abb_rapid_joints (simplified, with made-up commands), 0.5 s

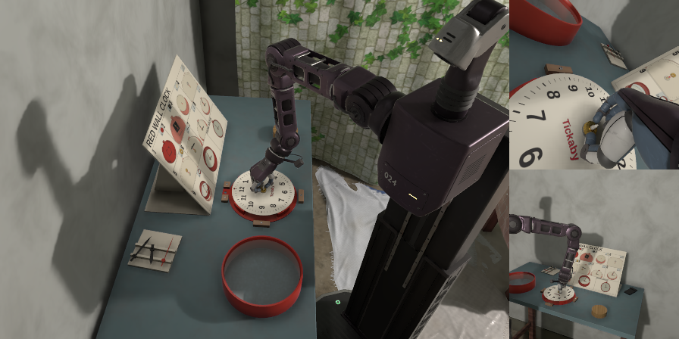R joints -8 88 -82 102 110 40 -21, 171 -423 26, 0 0 -100, 100 -7 0, 9, tips 14 24 90, 15 52 90, 5 37 56, -9 35 50, -18 34 45. Torso joints 888. Base. Camera 756 319 1092, -42 -56 -72, -81 59 1
MoveAbsJ [-7.9,87.7,-82.2,101.7,110.2,40.2,-21.3], v10, fine, tool0;
g_MoveTo 8.7;
Set_thumb [13.6,23.5,90.0];
Set_index [15.1,52.3,90.4];
Set_middle [5.1,37.3,56.2];
Set_ring [-8.7,35.3,50.1];
Set_little [-18.1,34.2,45.1];
Set_torso [887.5];
Set_base [0.0,0.0,0.0];

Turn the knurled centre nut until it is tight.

MoveAbsJ [-1.8,87.2,-80.0,86.0,32.7,33.4,12.2], v150, fine, tool0;
g_MoveTo 13.3;
Set_thumb [12.6,20.5,90.0];
Set_index [14.1,55.5,90.5];
Set_middle [5.1,37.3,55.5];
Set_ring [-8.8,35.4,50.2];
Set_little [-17.7,34.2,45.1];
